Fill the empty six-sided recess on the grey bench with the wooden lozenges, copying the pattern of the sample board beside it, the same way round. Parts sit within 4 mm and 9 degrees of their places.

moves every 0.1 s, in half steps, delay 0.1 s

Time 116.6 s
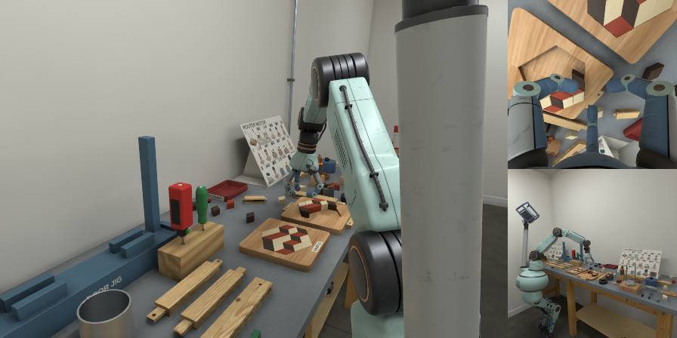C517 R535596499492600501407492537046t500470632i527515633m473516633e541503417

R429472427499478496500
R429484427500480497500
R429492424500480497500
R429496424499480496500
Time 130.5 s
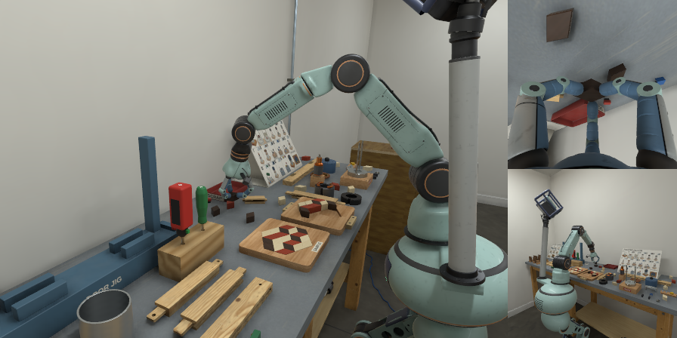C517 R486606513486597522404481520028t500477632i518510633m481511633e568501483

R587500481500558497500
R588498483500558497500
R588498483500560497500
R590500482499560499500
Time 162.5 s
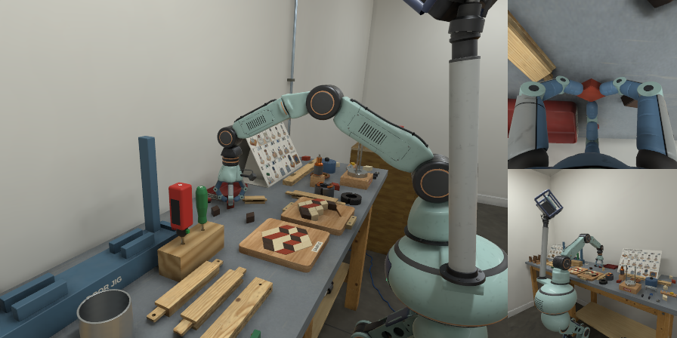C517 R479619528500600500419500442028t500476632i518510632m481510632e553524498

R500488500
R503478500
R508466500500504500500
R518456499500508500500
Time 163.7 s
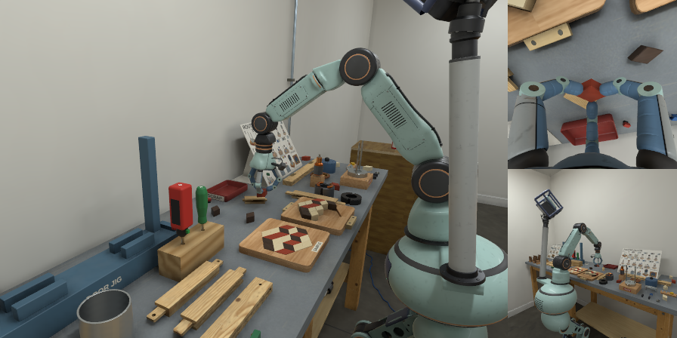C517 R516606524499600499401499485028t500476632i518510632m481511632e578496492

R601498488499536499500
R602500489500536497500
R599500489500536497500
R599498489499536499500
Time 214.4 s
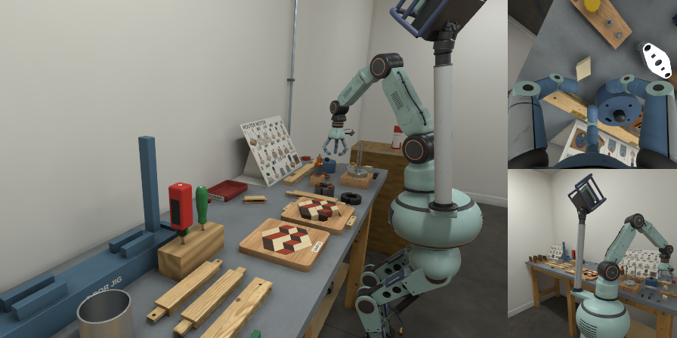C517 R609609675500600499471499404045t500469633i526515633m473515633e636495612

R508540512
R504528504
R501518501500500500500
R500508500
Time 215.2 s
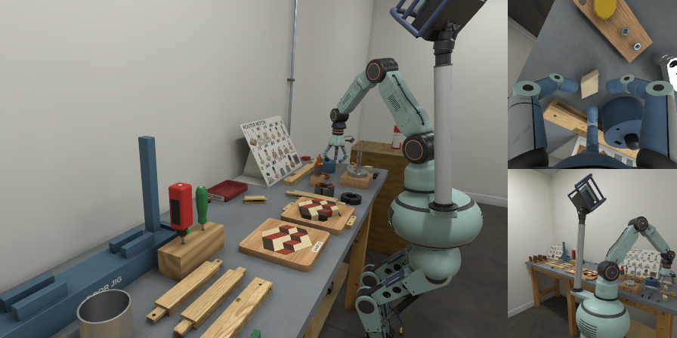C517 R610617677500600500471500404043t500470633i525514633m474515633e635499616

R500518503t500505500
R500506500t500505500i495497500m505497500
Rt500505500i495497500m505497500
Ri495497500m505497500
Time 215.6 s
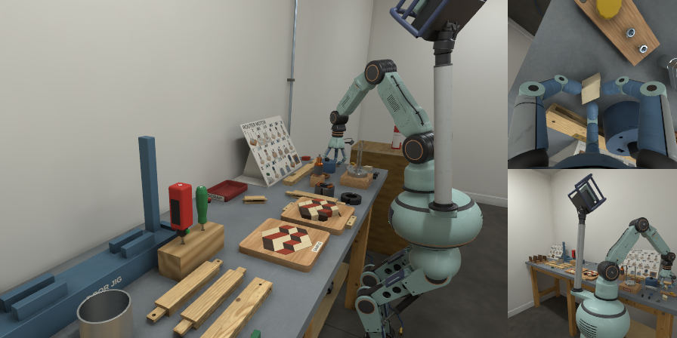C517 R610619677500600500471500404030t500476633i519511633m481511633e635500617

Rt500503500i495497500m505497500
Rt500499500i498499499m501499499
Rt500501498i496498497m503498497
Ri497498497
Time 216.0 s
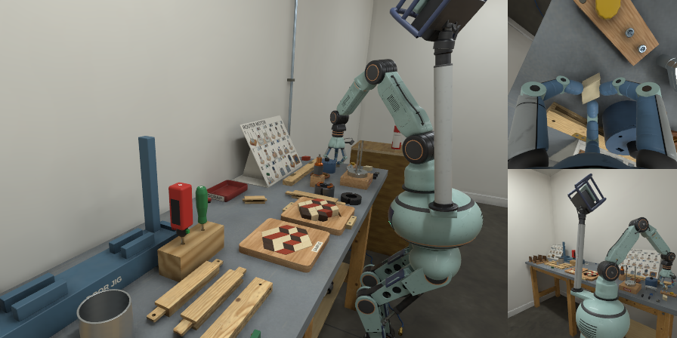C517 R610619677500600500471500404027t500476633i517510633m483510633e635500617

Rt500504498i497497498m504497498
hold
R500492500t500504499m503497499
R500482500
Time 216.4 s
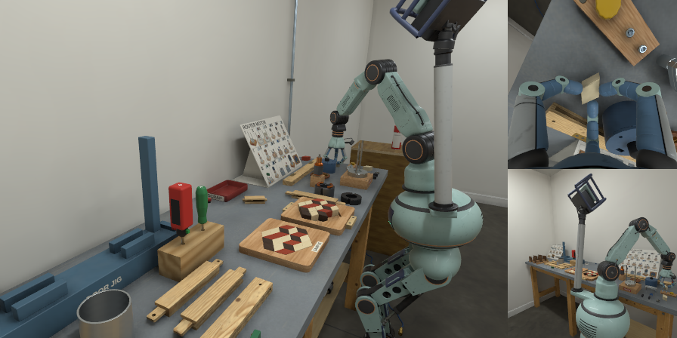C517 R610619677500600500471500404026t500476633i516510633m483510633e635499617

R500470497
R500458494
R498442483
R493430466
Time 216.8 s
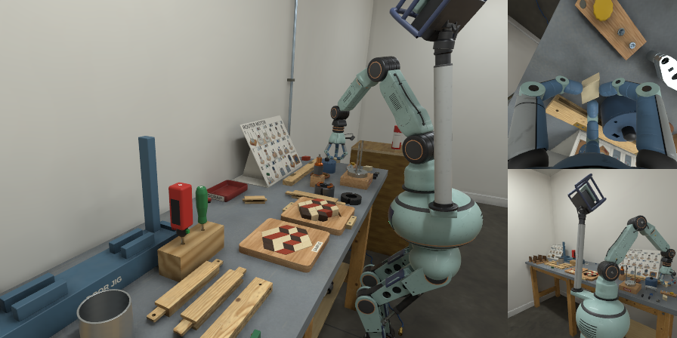C517 R610609675500600500471500404026t500476633i516510633m483510633e637495611

R485426440
R476430416
R469440397
R468448387
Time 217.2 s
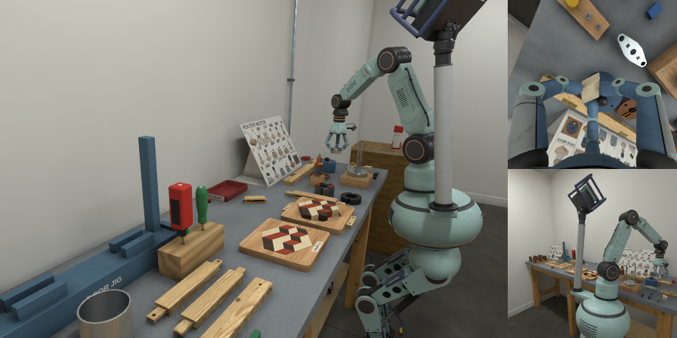C517 R604593655500600501471501404026t500476633i516510633m483510633e642486594

R465456381
R463462379
R464468377
R466472376499498499500
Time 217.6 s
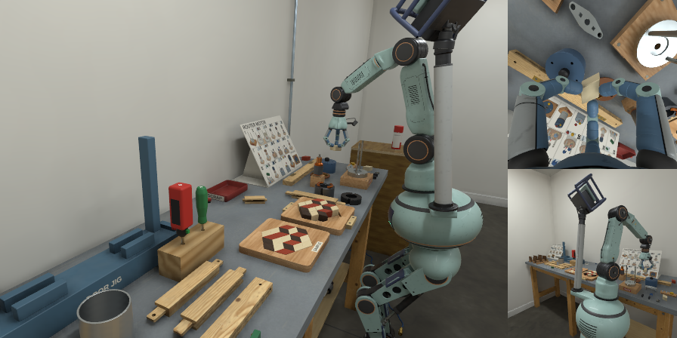C517 R598586632500600501471501404026t500476633i516510633m483510633e650480578

R466480376499496499500
R464486377497492500500
R466490379497482500500
R466494376497470500500i498496499m502496498
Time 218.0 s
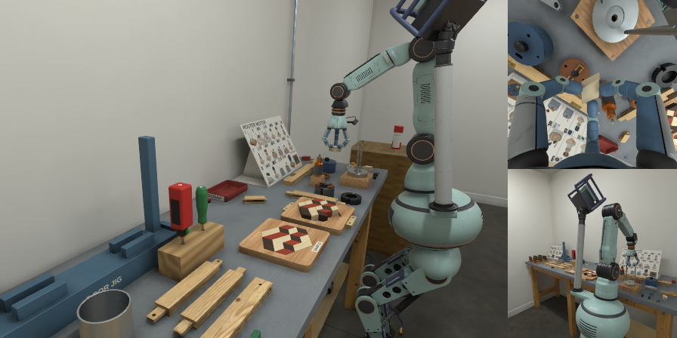C517 R590582606501600502478502402026t500476633i516510633m483510633e658478571

R466498373496462501500
R464504372496456501500
R466510373497452500500
R466514370497448500500
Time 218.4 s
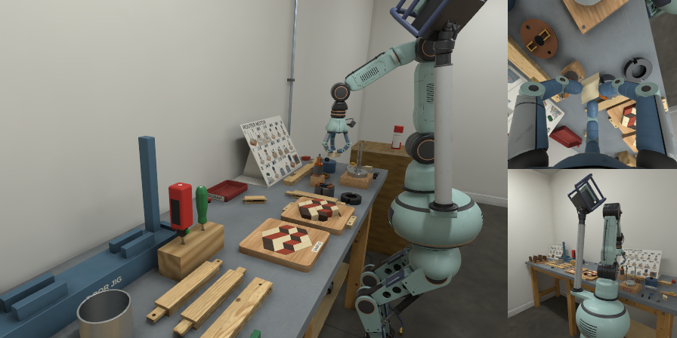C517 R583583578501600502510502401026t500475633i516509633m483510633e658478573

R467518372497446500500
R467522372497442500500
R467528372496442501500
R470534375494446500500
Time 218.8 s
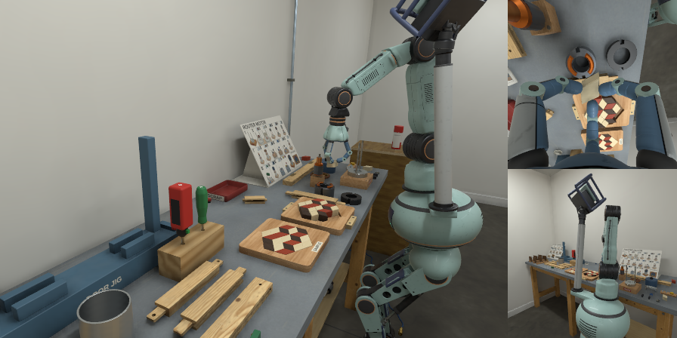C517 R576587551500600502549502413026t500475633i516509633m483510633e647480571

R471538376496448498500
R470544375497450500500
R473548377497454500500
R474552382497458500500
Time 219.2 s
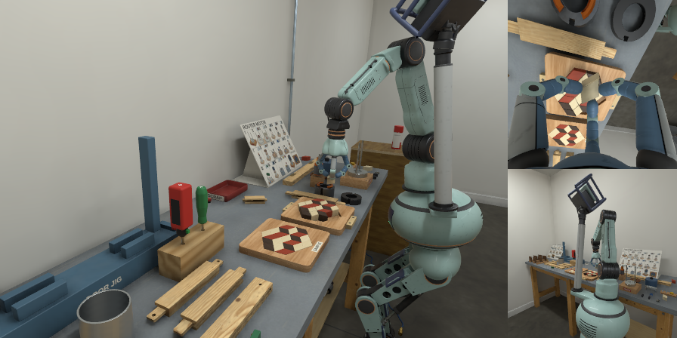C517 R570596524501600502577500436026t500475633i516509633m483510633e632485561

R478552395497466500500
R483548412497476500500
R488540432496486501500
R493534449497494503500
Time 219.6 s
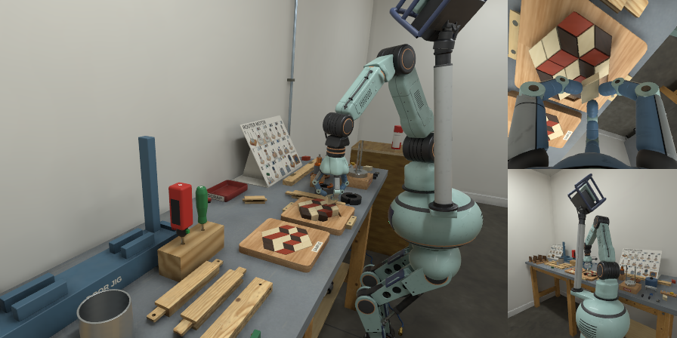C517 R567605505501600501588500452026t500475633i516509633m483510633e621492549

R497524467499498501500
R498516483
R499508493
R500504497
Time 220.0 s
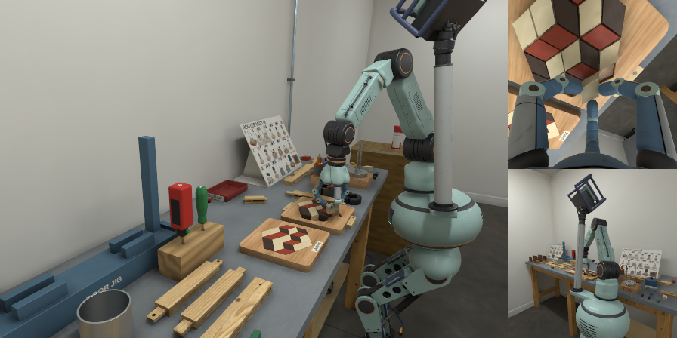C517 R566609500500600501588500453026t500475633i516509633m483510633e618495545

hold
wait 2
R501500499501500501500
R504502499504502504500
R504506499504504504500
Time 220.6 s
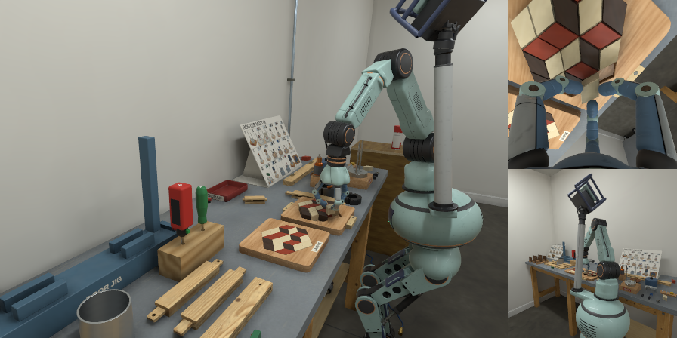C517 R566609500499600501588501453026t500475633i516509633m483510633e619495545

R501508499
R500510500
R500512500
R500512500
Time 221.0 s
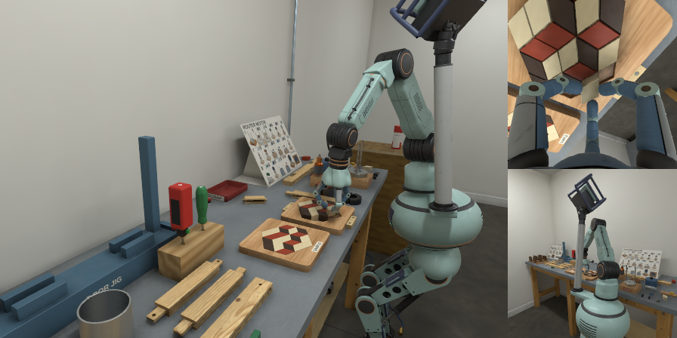C517 R567611500498600503587503451026t500475633i516509633m483510633e618495544

R500510500
R500510500
R500512500
R499510501500498500500
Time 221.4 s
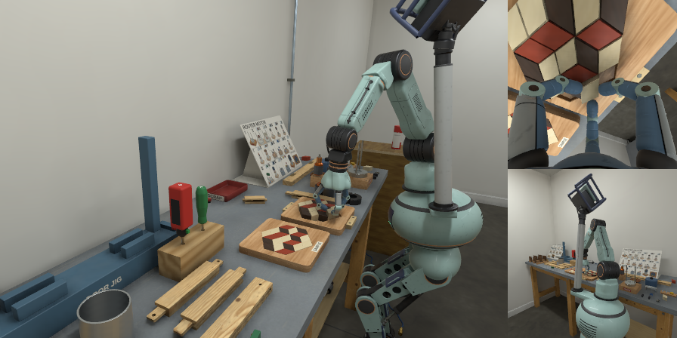C517 R567614500498600503587503451026t500475633i516509633m483510633e617496543

R499506501
hold
hold
Ri498497498m501497499
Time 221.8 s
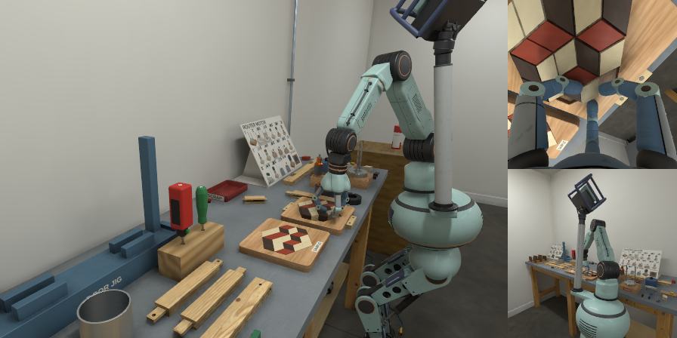C517 R566615500498600503588503452026t500475633i516509633m483510633e617497543

Rt500502499i499499499m501499500
R500502500t500499500i501500500m499500500
Rt500497500i502501500m498501500
R500500500t500495500i504502500m496502500
